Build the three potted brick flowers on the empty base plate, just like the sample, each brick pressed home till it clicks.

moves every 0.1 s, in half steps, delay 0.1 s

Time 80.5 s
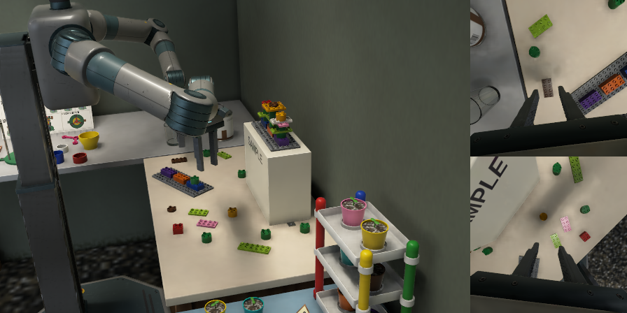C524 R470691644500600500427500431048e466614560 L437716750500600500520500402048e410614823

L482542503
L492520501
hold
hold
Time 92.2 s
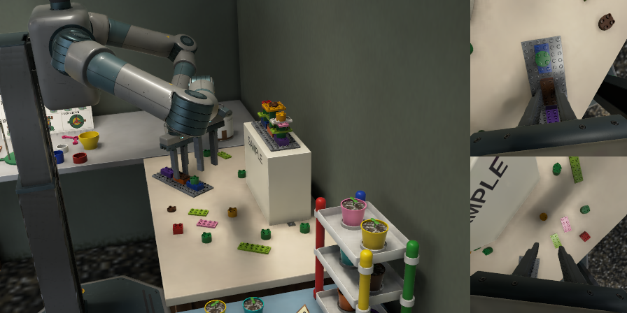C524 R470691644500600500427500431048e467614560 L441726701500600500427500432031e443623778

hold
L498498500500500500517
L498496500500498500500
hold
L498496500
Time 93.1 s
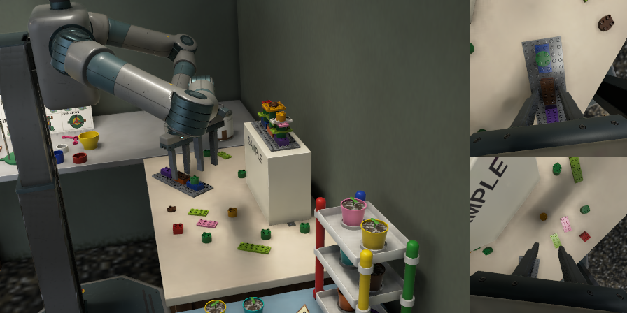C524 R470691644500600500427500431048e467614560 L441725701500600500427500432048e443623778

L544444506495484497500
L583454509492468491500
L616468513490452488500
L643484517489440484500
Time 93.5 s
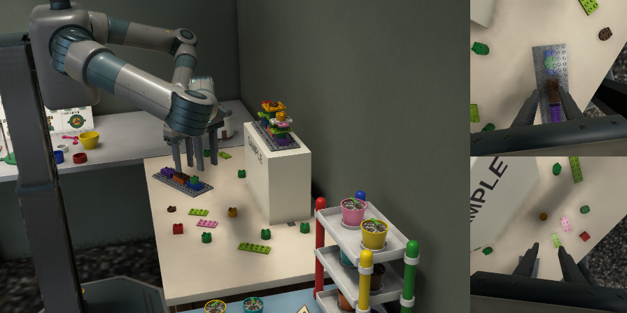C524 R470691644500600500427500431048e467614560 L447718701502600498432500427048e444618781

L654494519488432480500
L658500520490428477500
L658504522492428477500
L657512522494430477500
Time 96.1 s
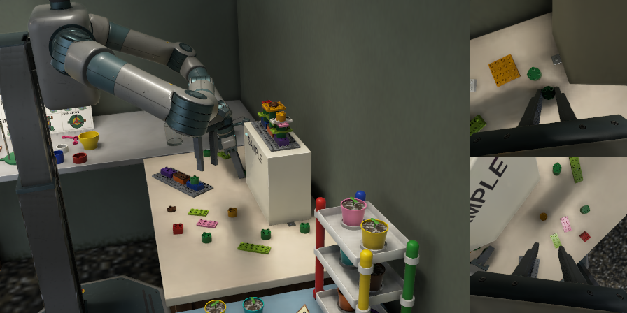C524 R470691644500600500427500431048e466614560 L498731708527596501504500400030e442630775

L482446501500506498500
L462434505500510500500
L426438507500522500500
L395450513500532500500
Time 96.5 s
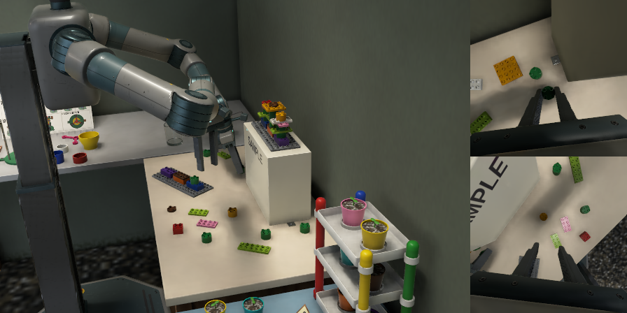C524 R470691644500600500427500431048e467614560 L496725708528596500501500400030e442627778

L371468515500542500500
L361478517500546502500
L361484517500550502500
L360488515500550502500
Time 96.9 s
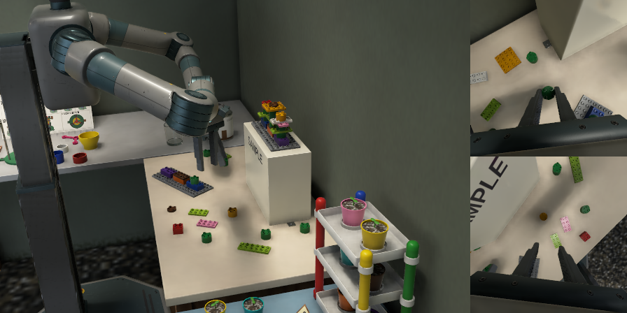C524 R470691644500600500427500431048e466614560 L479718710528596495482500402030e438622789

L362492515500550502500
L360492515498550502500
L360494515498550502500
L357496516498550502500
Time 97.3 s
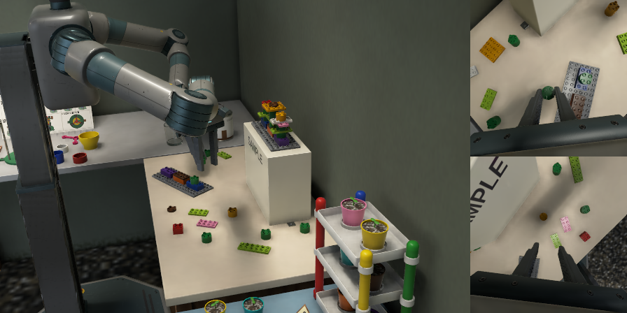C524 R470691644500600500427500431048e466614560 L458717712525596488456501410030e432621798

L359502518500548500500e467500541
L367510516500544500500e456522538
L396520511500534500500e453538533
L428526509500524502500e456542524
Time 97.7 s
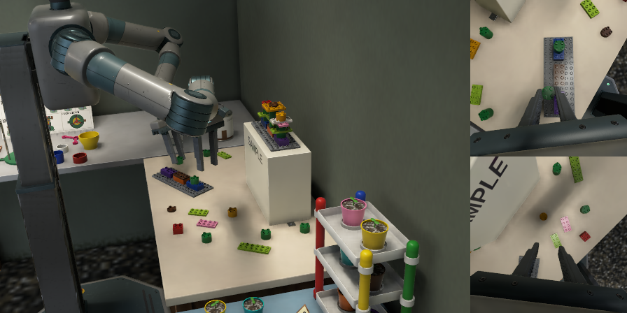C524 R470691644500600500427500431048e466614560 L436717715521596482434500425030e426621806

L462522505e474528513
hold
hold
hold
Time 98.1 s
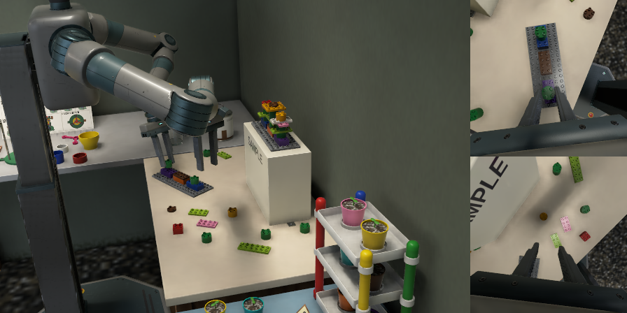C524 R470691644500600500427500431048e467614560 L427720716519596480427500432030e421627809

hold
L498508500
L498516500
L498518500
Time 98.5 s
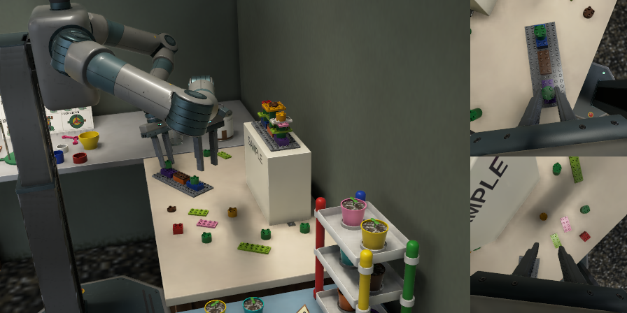C524 R470691644500600500427500431048e467614560 L427721716518596480427500432030e421627809

L500516502
L500510502
L498510500
L498514500
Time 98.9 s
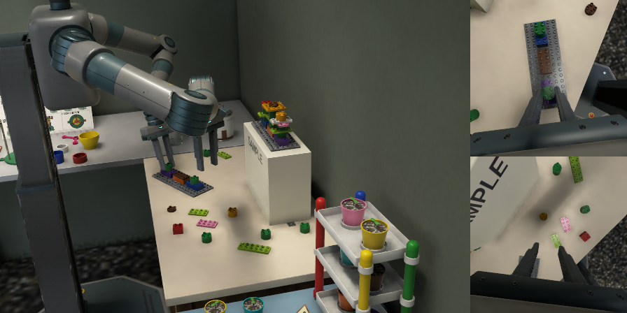C524 R470691644500600500427500431048e467614560 L427724716518596480427500432030e420629808

L498520500e484522501
L498522500e478528504
Le474530505
L498510500
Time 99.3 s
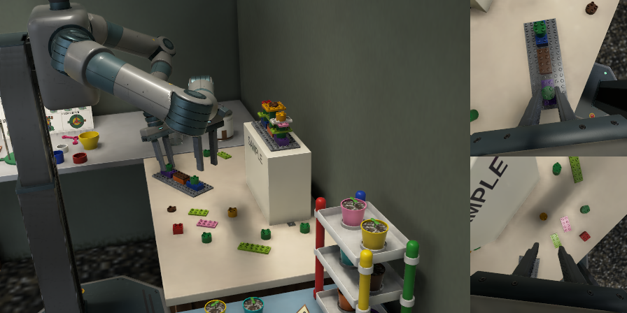C524 R470691644500600500427500431048e467614560 L427725716519596480427500432030e418631809

L498502500
L498500500
hold
hold
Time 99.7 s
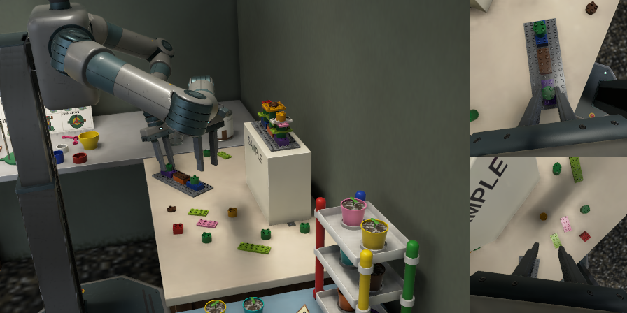C524 R470691644500600500427500431048e467614560 L427725716519596480427500432030e416633809

hold
L498498500500500500500
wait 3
L498498500500500500518
hold
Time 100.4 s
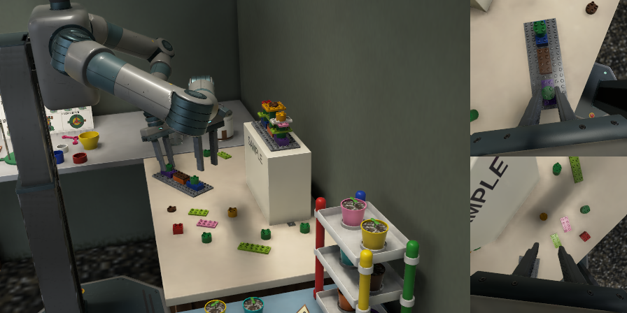C524 R470691644500600500427500431048e467614560 L427725716519596480427500432030e416633809

hold
L498494500
L498484500
L498468500
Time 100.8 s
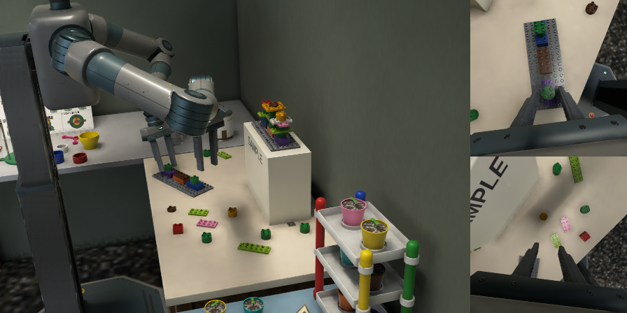C524 R470691644500600500427500431048e467614560 L427724716519596480427500432048e417632809

L501442508500496502500
L509420519503492504500
L531420545507486505500
L551434570510480508500
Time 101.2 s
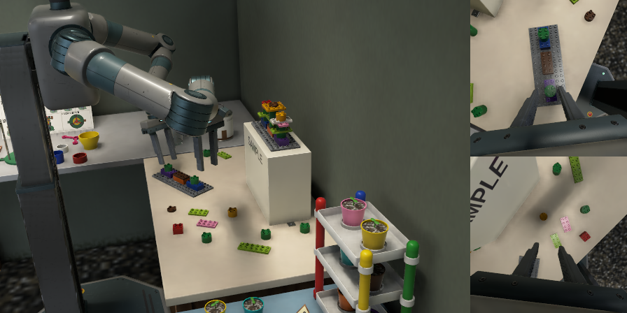C524 R470691644500600500427500431048e466614560 L428715717518596481429500430048e418628811

L570458595510474512500
L583478609511468514500
L586496616511466516500
L589510618511466516500
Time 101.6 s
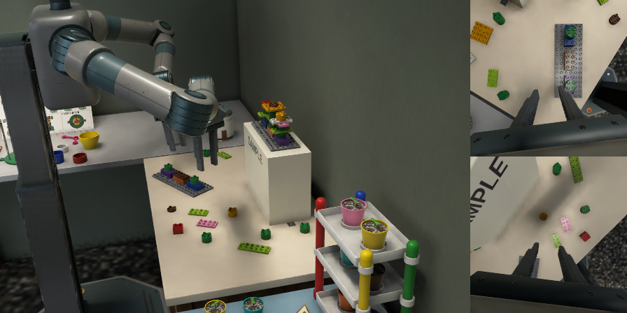C524 R470691644500600500427500431048e466614560 L439709731514598489439500421048e417615817

L588522616511466516500
L586532615511466516500
L580546607509468515500
L572556597508472513500e510508490
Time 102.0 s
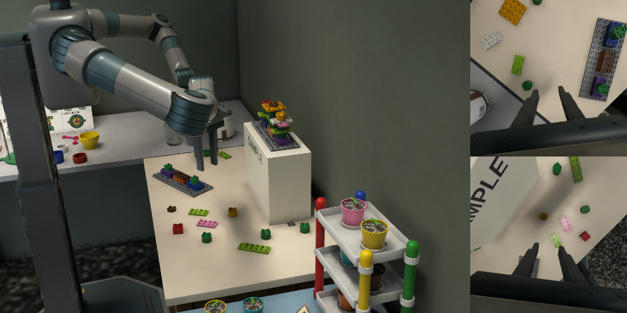C524 R470691644500600500427500431048e466614560 L453713750506600496455499411048e415609820

L551558570506478509500e514514485
L530552543505484507500
L512534522
hold
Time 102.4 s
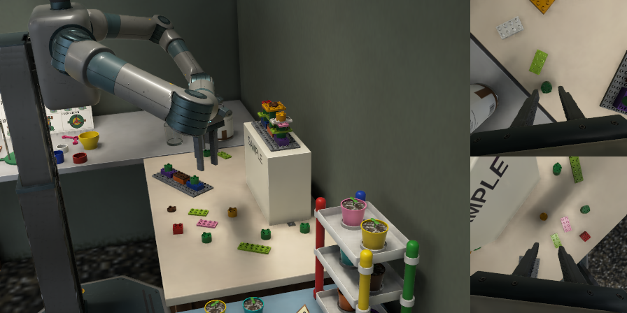C524 R470691644500600500427500431048e466614560 L462722760500600500466500406048e417610819

hold
hold
hold
L500516500500498500500
L502532500
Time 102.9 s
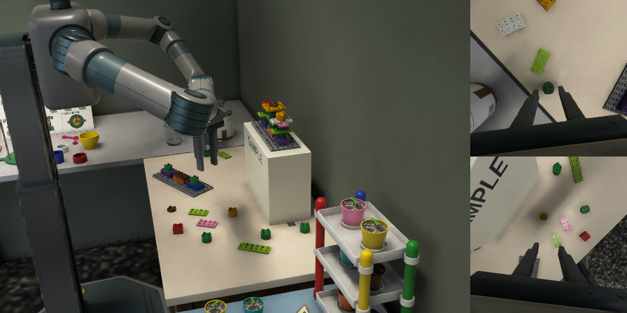C524 R470691644500600500427500431048e466614560 L462723761500600500467500406048e417611818

L502546500500496500500
L502546500
L498536500
L498522500500500498492
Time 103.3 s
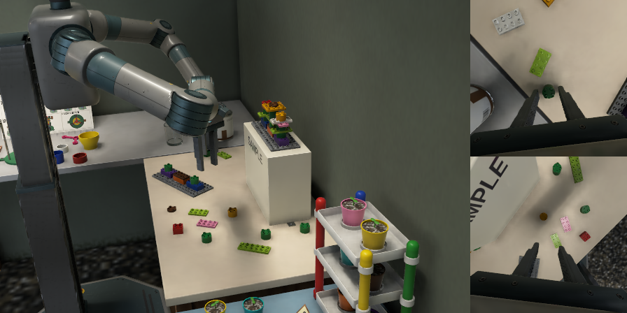C524 R470691644500600500427500431048e466614560 L462729761499600500468500405048e418615816

hold
L498502500500500498460
L498500500500500500460
L498498500500500500460
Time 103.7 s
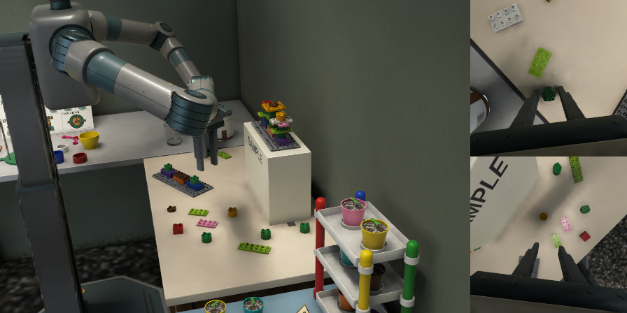C524 R470691644500600500427500431048e466614560 L462732761500600500468500405048e418617816

L498498498500500500469
L498496498
L498484498
L497466496
L493444485500504500500
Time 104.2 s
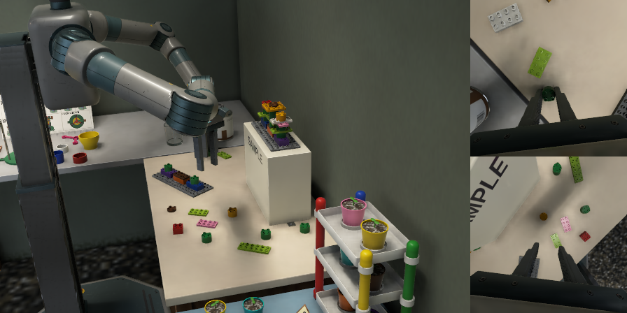C524 R470691644500600500427500431048e466614560 L462732761500600500468500405030e418617816

L485432464500508500500
L473436432500516500500
L461448399500522500500
L453464376500528502500
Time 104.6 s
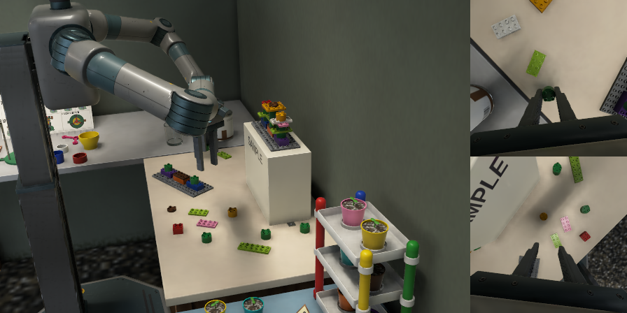C524 R470691644500600500427500431048e466614560 L461723757501600500465500406030e418612817

L449472363500532502500
L448480359500534500500e569514422
L446484359498536500500e571514412
L446486359498536500500e570518404
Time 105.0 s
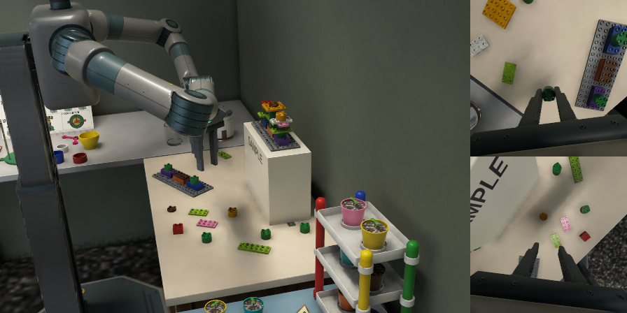C524 R470691644500600500427500431048e466614560 L454718737500600500451500413030e427613808

L446488359498536500500
L447496363500532500500
L450504371500530500500
L462516401500522500500
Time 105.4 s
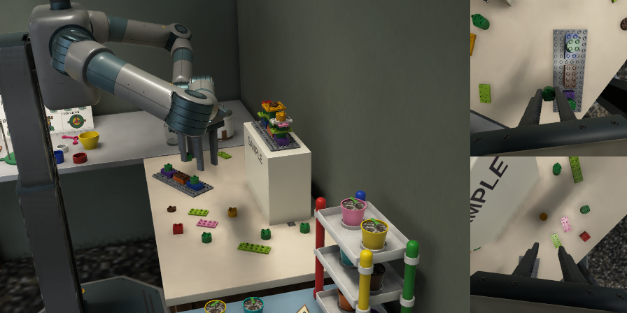C524 R470691644500600500427500431048e467614560 L446716715500600500435500424030e438616792

L474524434498516500500
L486520468
L492512487
hold
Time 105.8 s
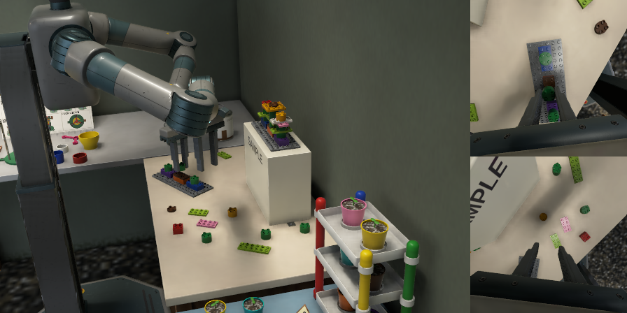C524 R470691644500600500427500431048e467614560 L441719701500600500427500431030e443621780

hold
L498500500
hold
hold
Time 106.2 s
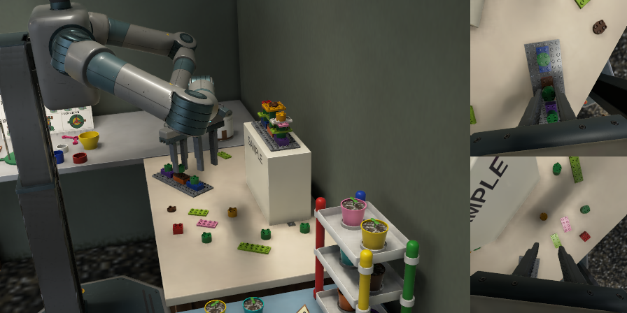C524 R470691644500600500427500431048e467614560 L441720701500600500427500432030e443622780

hold
hold
hold
L496498503
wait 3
L498508502
L499516504500498500500
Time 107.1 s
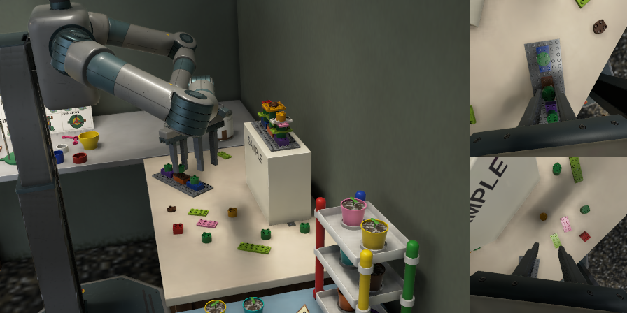C524 R470691644500600500427500431048e467614560 L441720701500600500427500432030e443622780

L499520504
L498516502
L496512501
L496508501
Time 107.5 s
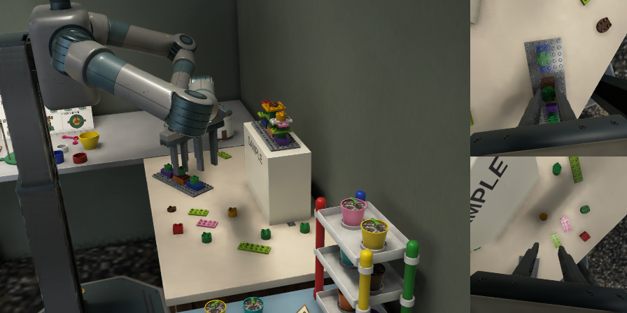C524 R470691644500600500427500431048e467614560 L441723701500600500428500431030e442623780

L496514501
L496520503
L496522503
L496518503
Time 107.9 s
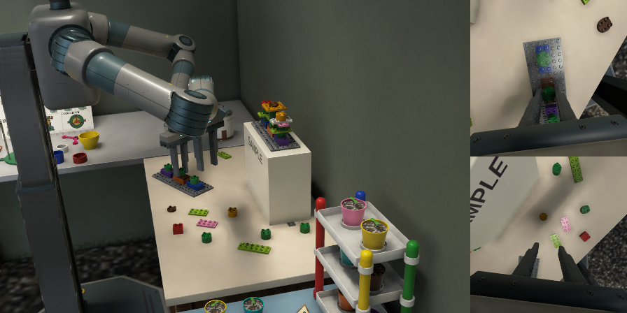C524 R470691644500600500427500431048e467614560 L441724701500600500427500431030e442624780

L496508503
L496502503
L496500503
hold
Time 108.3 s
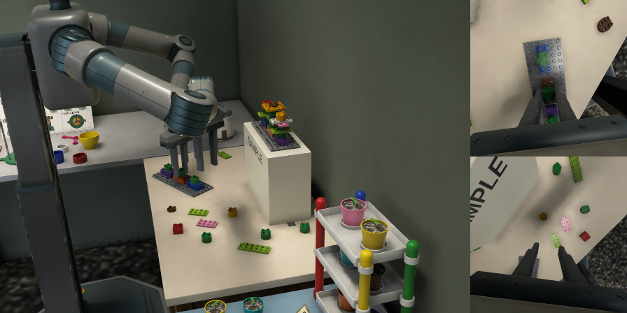C524 R470691644500600500427500431048e466614560 L441724701500600500427500431030e442624780

hold
hold
L496500503500498500518
L496498503
L498496500
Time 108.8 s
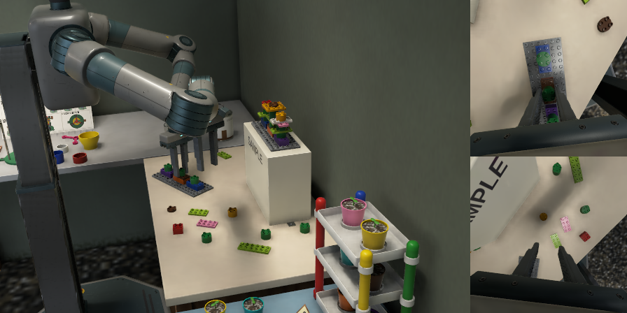C524 R470691644500600500427500431048e467614560 L441724701500600500428500431042e442624780

L498492500
L498480500500502500500
L500466502
L506438511
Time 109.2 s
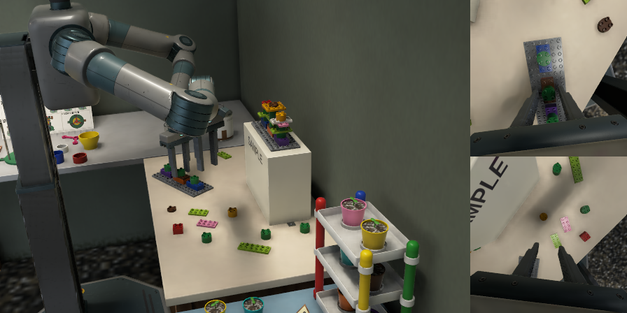C524 R470691644500600500427500431048e467614560 L441723701500600500428500431048e442624780

L513420524500500500532
L534420553
L551436582
L570460607500492500500
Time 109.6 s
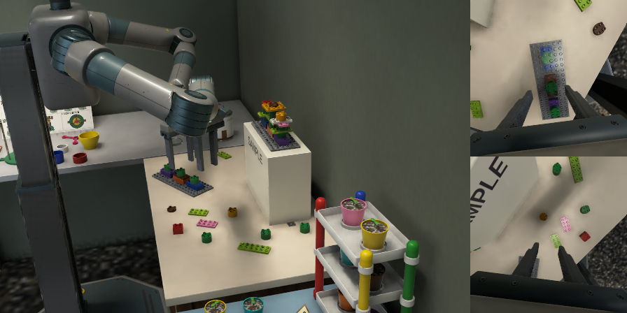C524 R470691644500600500427500431048e467614560 L443713704500600500428500431080e443616784

L579480620500482500500
L578494618500458500500
L573502611500434500500
L567508600500416500500
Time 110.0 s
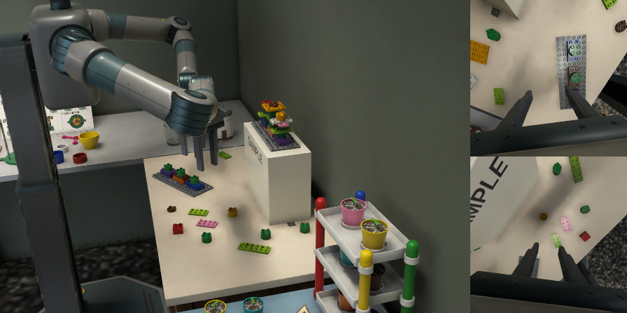C524 R470691644500600500427500431048e467614560 L455708721500600500433500425080e437608798

L564514594502408500500
L559518589502406500500
L556520585502406500500
L554524584500404498500
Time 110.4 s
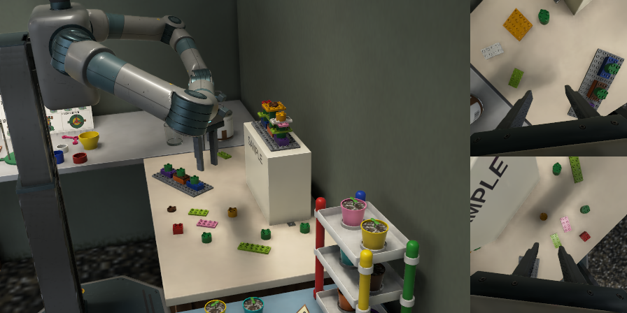C524 R470691644500600500427500431048e466614560 L465710736499600500474500403080e430609806

L553528582500404498500e475520521
L554538584500404498500
L553546580502410500500
L542550564502424500500
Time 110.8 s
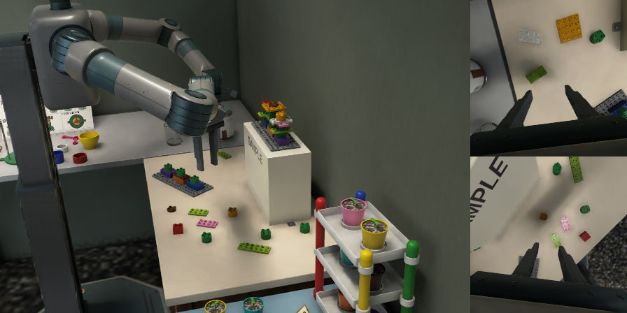C524 R470691644500600500427500431048e466614560 L474715749500600499526500403080e425613810

L526548542502444500500
L514534522500466498500
hold
hold
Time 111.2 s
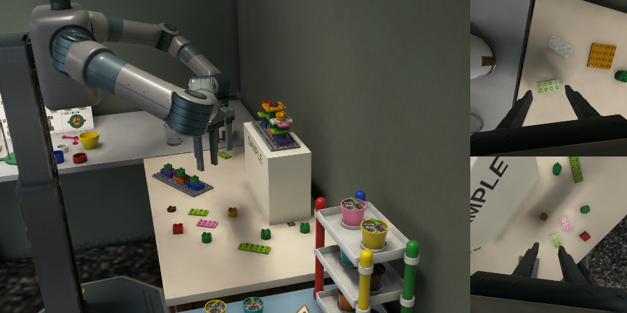C524 R470691644500600500427500431048e466614560 L480722757499600500558500419080e424618810

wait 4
L498498498
hold
hold
L498514498
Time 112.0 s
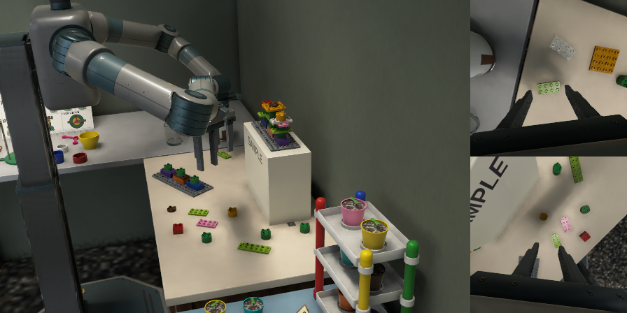C524 R470691644500600500427500431048e466614560 L480723758500600500560500420080e424618810

L500532498
L498546498
L498548498
L498536500
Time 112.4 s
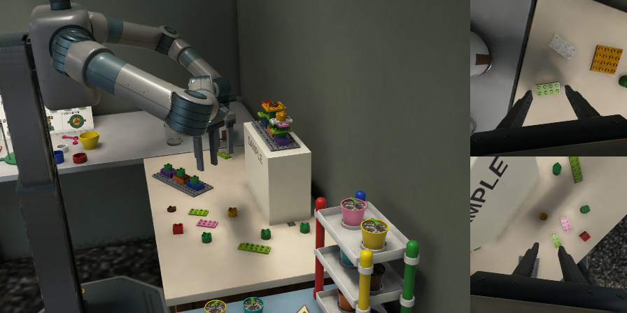C524 R470691644500600500427500431048e466614560 L480727757500600500560500420080e424621809

L500522498500500500492
L498510500
L498504500500500500460
L498500500502500500460
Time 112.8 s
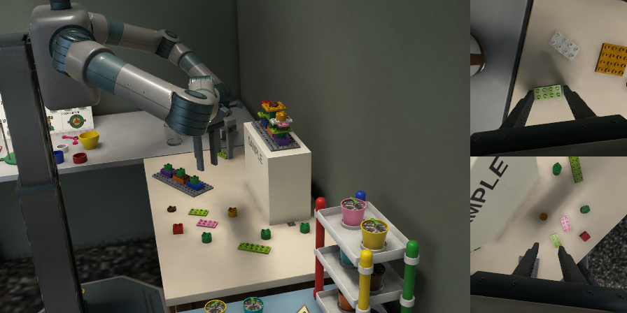C524 R470691644500600500427500431048e466614560 L480732757500600500560500420072e424624807

L498500500502500500490
L498500500500500500490
L498498500500500498490
L498486500
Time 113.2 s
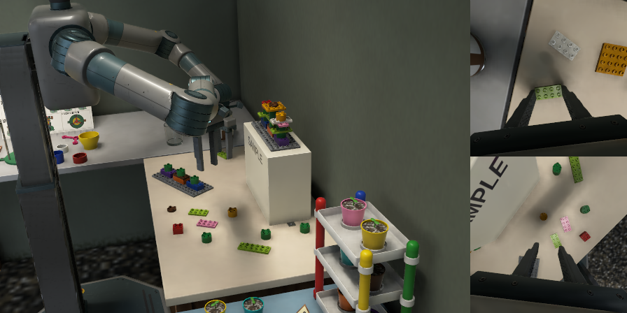C524 R470691644500600500427500431048e466614560 L480732757500600500560500420063e424624807

L496468499500502500500
L491444483500508500500
L485430462500520500500
L471434428500538500500
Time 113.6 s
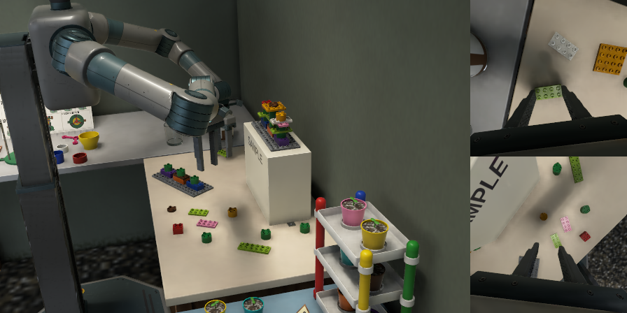C524 R470691644500600500427500431048e466614560 L480729757500600500559500420063e424622808

L461444399500556500500
L451460377500570502500
L449468367500578500500
L446476361500584500500e560488428
